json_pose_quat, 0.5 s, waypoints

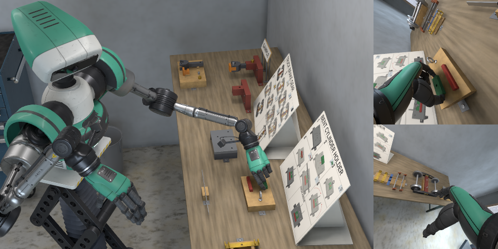R 407 -436 487, 0 0 -100, 100 0 0, 96, tips 15 -12 123, 21 106 124, 4 106 125, -13 107 122, -28 104 102. L 605 271 44, 32 13 -94, -40 92 -1, 35, tips 15 -12 124, 15 -81 125, 6 -44 69, -10 -40 61, -21 -40 55. Base. Camera 937 -1314 1425, -30 77 -57, 94 34 -4
{"right": {"position": [0.407, -0.436, 0.487], "rotation": [0.002, -0.707, -0.707, 0.001], "gripper": 0.096, "thumb": [0.015, -0.012, 0.123], "index": [0.021, 0.106, 0.124], "middle": [0.004, 0.106, 0.125], "ring": [-0.013, 0.107, 0.122], "little": [-0.028, 0.104, 0.102]}, "left": {"position": [0.605, 0.271, 0.044], "rotation": [0.173, -0.203, 0.963, 0.032], "gripper": 0.035, "thumb": [0.015, -0.012, 0.124], "index": [0.015, -0.081, 0.125], "middle": [0.006, -0.044, 0.069], "ring": [-0.010, -0.040, 0.061], "little": [-0.021, -0.040, 0.055]}, "base": [0.000, 0.000, 0.000]}

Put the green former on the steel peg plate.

{"right": {"position": [0.407, -0.437, 0.487], "rotation": [0.001, -0.707, -0.707, 0.000]}, "left": {"position": [0.603, 0.274, 0.069], "gripper": 0.020, "thumb": [0.017, -0.034, 0.120], "index": [0.017, -0.058, 0.121], "middle": [0.006, -0.044, 0.064], "ring": [-0.010, -0.041, 0.057], "little": [-0.021, -0.041, 0.052]}, "base": [0.000, 0.000, -0.001]}
